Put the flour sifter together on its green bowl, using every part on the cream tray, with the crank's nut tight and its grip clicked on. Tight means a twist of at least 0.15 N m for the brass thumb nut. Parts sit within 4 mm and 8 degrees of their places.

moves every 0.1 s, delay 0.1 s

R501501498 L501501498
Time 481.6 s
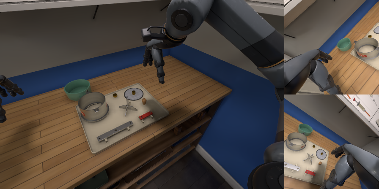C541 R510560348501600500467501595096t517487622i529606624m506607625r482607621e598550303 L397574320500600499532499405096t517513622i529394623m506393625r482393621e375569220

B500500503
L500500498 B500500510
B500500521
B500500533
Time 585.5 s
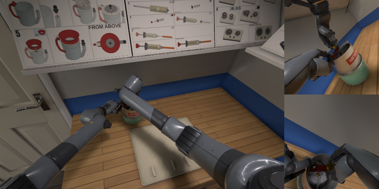C541 R485643400501600500489500599025t516527623i525568624m506568624r487542558e543603302 L464656387522589541460546421000t535423594i529390621m506460565r487463560e422601263

R501500500500449501500t500503501i500496500m500496501
R502500500500450501500i499494500 Li499514503
R502499499500452501500t500505500m500495500
R501500498500454501500t500502499i500499499m500499499 Li499513503
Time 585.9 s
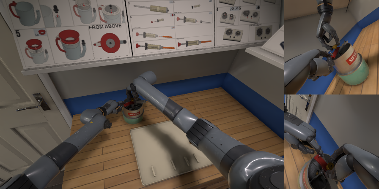C541 R486643400502600500424501565021t517528624i525566625m506565625r487540567e553599306 L464656387522589541460546421000t535423594i529391621m506460565r487463560e422601263

R500499498500466502500t501507498i500497499m500497499r500500499
R500498497500484502500t501512496i500494498m500495498r500500497e478474516 Li499514504
R500499498499507501500t501514496i499493498m500494498
R502500499499530500500t501512497r500500497e501514492
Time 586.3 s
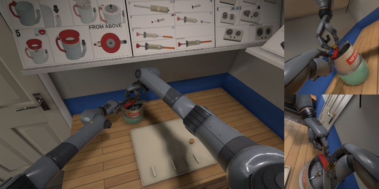C541 R486643400500600500405500532017t517531623i525565625m506564624r487540565e550589312 L464656387522589541460546421000t535423594i529391620m506460565r487463560e422601262

R501501499500543500500t501510497m500495498r500500497 Li499514504
R499501499500548500500t501511497
R498501499500550500500t502513497i499492498m500494498r500500497
R498501500500551500500t502514496r500500497
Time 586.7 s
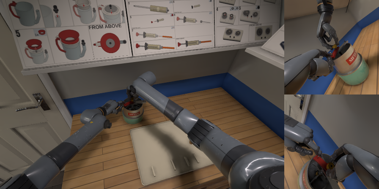C541 R486643400500600499444501583017t516531623i525565624m506563624r487541562e554599306 L464656387522589541460546421000t535423594i529390620m506460565r487463560e422601263

R499502500500551500500m500493498
R499502500500551500500r500501497
R499502499499550499500t501508498i500496499m500497499r500500499
R499502499499550499500t500501500i500499500m500500499r500500501
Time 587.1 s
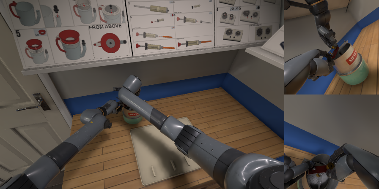C541 R486643400499600500517500599016t516531623i525564624m506563624r487541558e542603302 L464656387522589541460546421000t535423594i530390620m506460565r487463560e422601263

R500502498499541499500t500499500i500501500m500501500 Li499514505
R500502497500522499500t501499500i500502500m500502500
R501501498500497499500t501499500i500503500m500503500
R501501499500472499500t501498500i500504500m500503500 Li499513504
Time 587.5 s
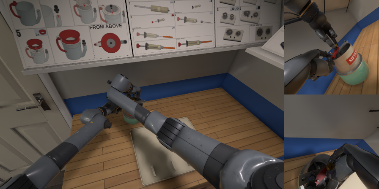C541 R486643400499600500559500581021t516528624i525566625m506565624r487541560e527595304 L464656387522589541460546421000t535423594i530390621m506460565r487463560e423601263

R502501499500457500500t500496500i500504500m500505500r500500503e533513500 Li499512504
R503501499501452500500t500496500r500499505
R502501499501450500500r500499505
R501501499500449500500r500500504
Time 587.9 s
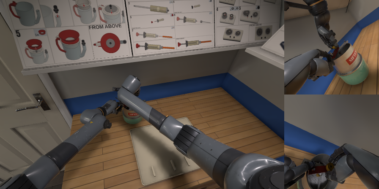C541 R485643400500600500499500600029t516525624i526570625m506570624r487540563e541603302 L464656387522589541460546421000t535423594i530390621m506460565r487463560e422601263

R501501500500449500500t501506500i500496500m500496500r500500503 Li499512503
R501500500500449501500
R502499500500450501500i500495500m500495500r500500501
R502499499500453501500t500504500i500495500m500495500 Li499513503
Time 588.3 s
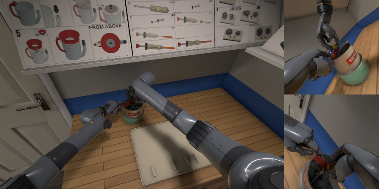C541 R486643400501600500429501571021t517529624i525567625m506567624r487540567e553600305 L464656387522589541460546421000t535423594i530390621m506460565r487463560e422601263

R501499498500459502500t499500500i500499500m500501500
R500499498500476502500t500506498i500497499m500499499r500500499e474467519
R499499497500495501500t501512496i500495498m500497498r500500497
R501500498499519500500t502516495i499493498m500494498e494509495 Li499513504
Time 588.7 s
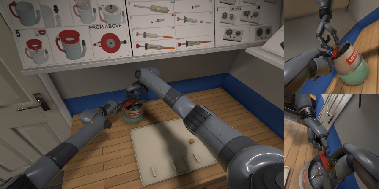C541 R486644400500600500405500531019t517530623i525565625m506565624r487540566e550589312 L464656387522589541460546421000t535423594i530390620m506460565r487463560e422601262

R502501499499538500500t502514496m500494498r500500497
R501501499499547500500i499492498m500493498r500500497 Li499514504
R499501500500549500500r500500497 Li499513504
R498502500500550500500r500500497
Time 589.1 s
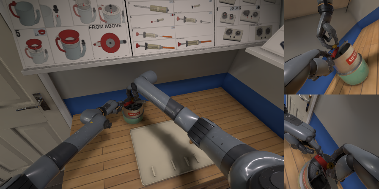C541 R486643400500600499436501577016t517532623i525565625m506565624r487540562e554598307 L464656387522589541460546421000t535423594i530390620m506460565r487463560e422601263

R499502500500550500500r500500497
R499502500500551500500
R499502500499550499500t501511497i500494498m500495498
R500503499499550499500t500504499i500498500m500498500r500500501 L502508494i499514505
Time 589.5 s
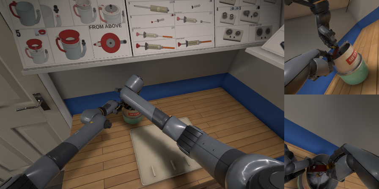C541 R486643400499600500498500600016t517531623i525565624m506564624r487540559e544603302 L464656387522589541460546421000t535423594i530390620m506460565r487463560e422601263

R500503498499548499500t500500499i500501500m500501500
R500502498499532499500t500499500i500502500m500502500
R501502498500511499500t501499500i500503500m500502500 L502509494
R502502498500485499500t501499500i500503500m500502500 Li499513504
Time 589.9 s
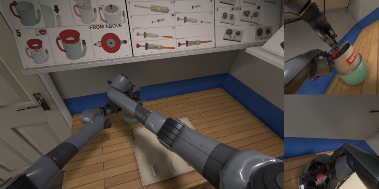C541 R486643400499600500559500580020t516529623i525566624m506566624r487540560e527595304 L464656387522589541460546421000t535423594i530390621m506460565r487463560e423601263

R502502499500463500500t501497500i500504500m500504500 Li499514504
R502501499501453500500i500502500m500503500
R502501499501449500500e534506502
R501501500500449500500t500498500r500500502 Li499513503
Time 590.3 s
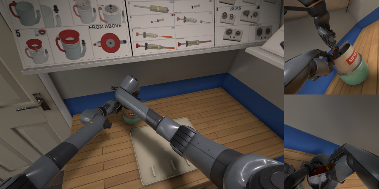C541 R485643400500600500509500600026t517526623i526569624m506569624r487540560e538602302 L464656387522588541460547421000t535423594i530390621m506460565r487463560e422601263

R501500500500449500500t500501500i500499500m500499500r500500507
R501500500501449501500t500505500i500496500m500496500r500500506
R502500499500450501500t500504500
R502499499500452501500t500504500i500496500m500496500
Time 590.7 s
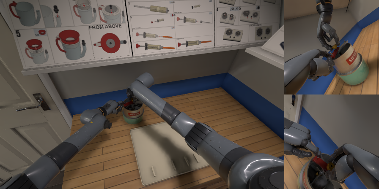C541 R486644400501600500437501578023t517528623i525567625m506567624r487540566e552601304 L464656387522589541460547421000t535423594i530390620m506460565r487463560e422601263

R501500499500454501500t500498500i500501500m500496500
R500499499500466502500t500504499i500498499m500499499 Li499513504
R499498498499484502500t501510498i500495499m500497499r500500497
Rt501515496i499492498m500495498
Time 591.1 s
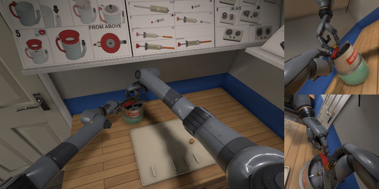C541 R486644400500600500406500533020t517528623i525567624m506564624r487540566e549590312 L464656387522589541460547421000t535423594i530390620m506460565r487463560e422601263

R501499497500499500500r500500497
Rt501514496i499492498m500493498r500500497
R501500497r500500497
Rt502513496
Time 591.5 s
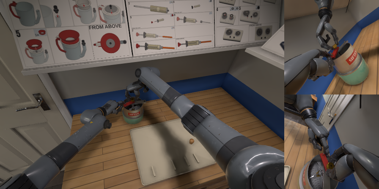C541 R486643400500600500404500529016t516531623i525565624m506564624r487540562e548589313 L464656387522589541460546421000t535423594i530390620m506460565r487463560e422601263

Rr500500497
hold
hold
Ri499492498r500501498
R502500498
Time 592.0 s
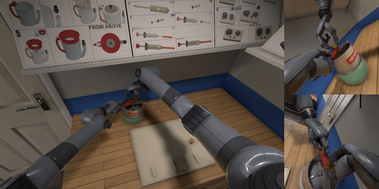C541 R486643400500600500404500529016t517531623i525565624m506563624r487540559e548589313 L464656387522589541460546421000t535423594i530390620m506460565r487463560e422601263

Li499514505
Rr500501499
hold
R500501497500504500500 Li499513504
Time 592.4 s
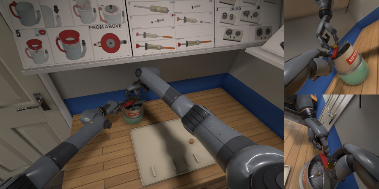C541 R486643400500600500404500529016t517531623i525565625m506563624r487542557e548589313 L464656387522588541460547421000t535423594i530390621m506460565r487463560e422601263

R500502497500520500500e496513494 Li499514504
R501502498499537500500
R500502499499546500500e494523484
R499501500500549500500 Li499512503
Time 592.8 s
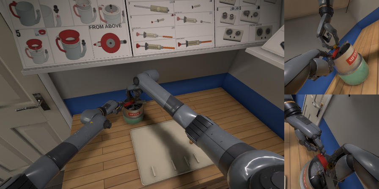C541 R486643400500600499422501563016t517531623i525565625m506563624r487542557e552596308 L464656387522588541460547421000t535423594i529390621m506460565r487463560e422601263

R498502500500550500500
R498502500500550500500
R499503500500550499500 L502508494i499513504
R499503499499550499500t502512497i499493498m500495498r500501500e459482509
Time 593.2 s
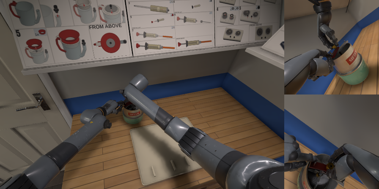C541 R486643400499600500486500599016t517531623i525565624m506563624r487542557e546604301 L464656387522589541460546421000t535423594i530390620m506460565r487463560e422601263

R499503499499551499500t501505499i500498499m500498499
R500503499499549499500t501500500i500501500m500501500r500499500
R500502497499533499500t500500499i500502500m500502500r500499500
R500502497t500499499i500503500m500502500
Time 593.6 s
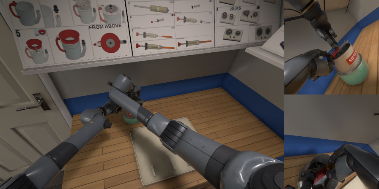C541 R485643400499600500555501583019t516529623i525565624m506564624r487542557e529598304 L464656387522589541460546421000t535423594i530390621m506460565r487463560e422601263

R501502498500487499500t500498500i500503500m500502500e505497504
R502501499501465500500t500496500i500504500m500504500
R503501499501454500500m500504500 Li499514504
R502501499500450500500r500500502
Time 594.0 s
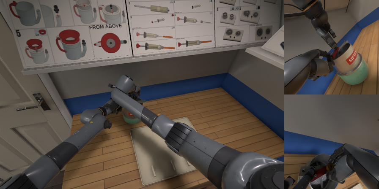C541 R485643400500600500530500595025t516526623i526569624m506567624r487542557e534600303 L464656387522589541460546421000t535423594i530390621m506460565r487463560e422601263

R501501499500448500500t501498500r500499505
R500501500501449500500t501500500r500499510
R501501500501450501500t500504500i500496500m500496500
R502500499500449501500t500503500
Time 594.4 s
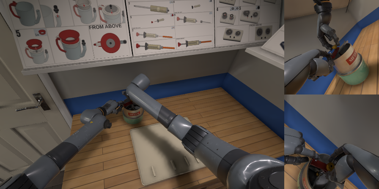C541 R485644400501600500455501589028t517525623i526570624m506569624r487540564e549603303 L464656387522589541460546421000t535423594i530390621m506460565r487463560e422601263

R502499499500451501500t500503500
R501500499500454501500t500502500i500501500m500496500 Li499513503
R500499498500464501500m500496500e473459525
R500498498500482502500t500502500
